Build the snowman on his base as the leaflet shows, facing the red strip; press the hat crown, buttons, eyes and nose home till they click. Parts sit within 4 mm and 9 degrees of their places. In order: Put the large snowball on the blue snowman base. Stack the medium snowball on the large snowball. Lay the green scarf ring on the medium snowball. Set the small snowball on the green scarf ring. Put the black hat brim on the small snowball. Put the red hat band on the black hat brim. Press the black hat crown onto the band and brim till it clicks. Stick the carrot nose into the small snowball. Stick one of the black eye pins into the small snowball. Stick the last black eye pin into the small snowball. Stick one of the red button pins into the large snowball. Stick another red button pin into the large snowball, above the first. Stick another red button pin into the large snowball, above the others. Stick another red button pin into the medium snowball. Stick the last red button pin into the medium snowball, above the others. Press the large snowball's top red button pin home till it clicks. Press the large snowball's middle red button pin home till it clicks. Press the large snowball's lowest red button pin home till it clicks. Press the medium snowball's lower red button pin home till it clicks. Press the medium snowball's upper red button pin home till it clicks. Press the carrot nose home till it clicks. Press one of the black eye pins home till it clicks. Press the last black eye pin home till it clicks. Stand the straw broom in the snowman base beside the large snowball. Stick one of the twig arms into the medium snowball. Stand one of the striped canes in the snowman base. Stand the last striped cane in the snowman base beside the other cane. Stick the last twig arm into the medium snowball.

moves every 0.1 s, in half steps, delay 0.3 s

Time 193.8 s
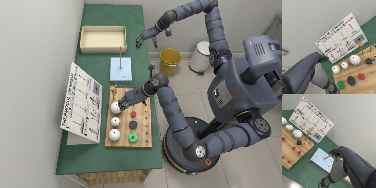C556 R522693465500600500401500490096t515488623i521606624m504606625r487607622l472604602e614646512 L501694364500600500599500510096t515512623i521394624m504394625r487393622l472396602e563676301

hold
R500494500 L500494500
R500480500e500482500 L500480500e500482500
R500462500e500464500 L500464500e500464500
R502454500e500454500 L502454500e500454500
R502458500e500456500 L502458500e500456500
R500468500e500464500 L502466500e500464498
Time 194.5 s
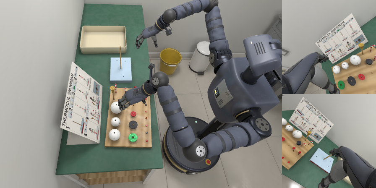C556 R521690465500600500401500490096t515488623i521606624m504606625r487607622l472604602e614645512 L500691364500600500599500510096t515512623i521394624m504394625r487393622l472396602e562675301

R500484500e500480500 L500484500
Re498496500
hold
hold
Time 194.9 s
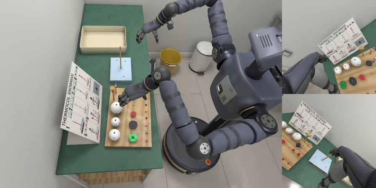C556 R522682465500600500401500490096t515488623i521606624m504606625r487607622l472604602e614636512 L501683364500600500599500510096t515512623i521394624m504394625r487393622l472396602e563666301

hold
L513498480500498500500
L527498458500496500500
L541500432500492500500
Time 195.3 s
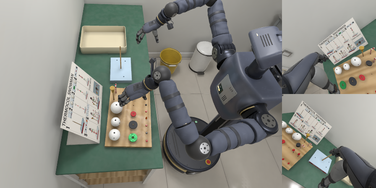C556 R522682465500600500401500490096t515488623i521606624m504606625r487607622l472604602e614635512 L501684364500600500599500510096t515512623i521394624m504394625r487393622l472396602e563665301

L553500414500488500500
L560500405500484500500e545506417
L562498405500484500500e557486414
L562498405500482498500e562480419
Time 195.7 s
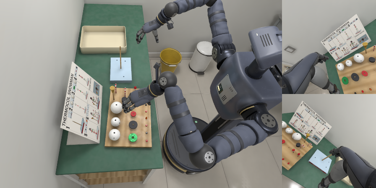C556 R522682465500600500401500490096t515488623i521606624m504606625r487607622l472604602e614636512 L507684354500600500599500515096t515512623i521394624m504394625r487393622l472396602e565666293

L562498405500482498500e570476422
L562500405500482498500e575486425
R500500498 L562500405500482498500e576496433
L560498405500482498500
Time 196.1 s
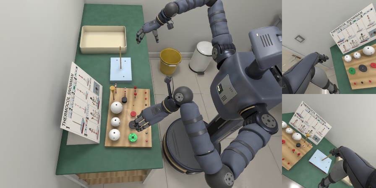C556 R522682465500600500401500490096t515488623i521606624m504606625r487607622l472604602e614636512 L520684334499600500596501527096t515512623i521394624m504394625r487393622l472396602e577666275

L560498405500482498500
L560500407500486498500
L555500414500488500500
L543500432500490500500
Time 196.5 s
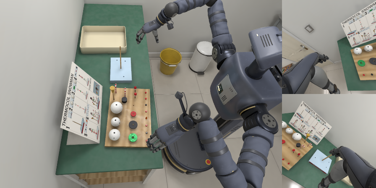C556 R522682465500600500401500490096t515488623i521606624m504606625r487607622l472604602e614635512 L533683313500600500592500539096t515512623i521394624m504394625r487393622l472396602e593664260

L530500454
L515500478500498498500
hold
hold
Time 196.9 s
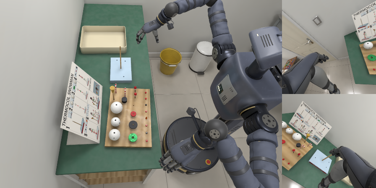C556 R522682465500600500401500490096t515488623i521606624m504606625r487607622l472604602e614635512 L544683297499600501588500547096t515512623i521394624m504394625r487393622l472396602e611667251

hold
B501500500
B510500500
B524500500
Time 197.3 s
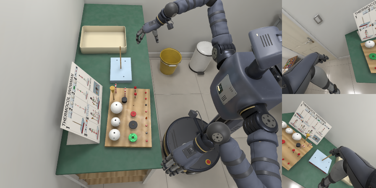C556 R522682465500600500401500490096t515488623i521606624m504606625r487607622l472604602e614635512 L545683295500600500588500547096t515512623i521394624m504394625r487393622l472396602e614668250

B535500500
B535500500
B525500500
hold
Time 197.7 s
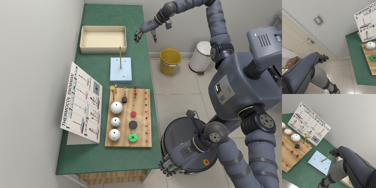C556 R517681465499600500401499490096t515488623i521606624m504606625r487607622l472604602e609635511 L540683295499600500588500547096t515512623i521394624m504394625r487393622l472396602e610668249

hold
hold
hold
hold
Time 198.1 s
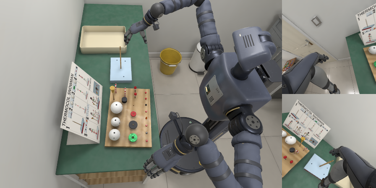C556 R505683463501600500401501490096t515488623i521606624m504606625r487607622l472604602e598635510 L528684294501600501588499547096t515512623i521394624m504394625r487393622l472396602e599668248

hold
hold
hold
hold
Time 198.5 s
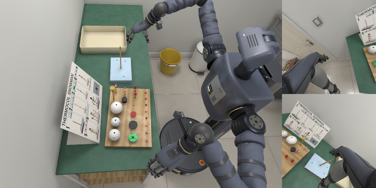C556 R506682464500600500401500490096t515488623i521606624m504606625r487607622l472604602e599635510 L530684294500600500588500547096t515512623i521394624m504394625r487393622l472396602e600667248

hold
hold
E487499
E465497
